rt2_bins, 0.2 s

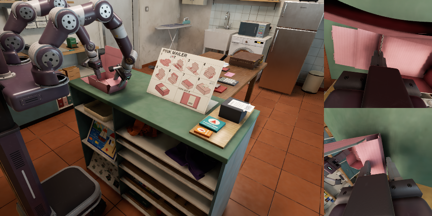R 465 -123 74, 3 57 -82, -6 -82 -58, 47. L 484 112 39, 18 0 -98, -1 -100 0, 2. Base. Camera -267 -1028 551, 69 52 -50, 62 -78 4

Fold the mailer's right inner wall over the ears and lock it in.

0 129 143 128 113 129 128 128 128 128 128 128 128 128 255 128 128 128
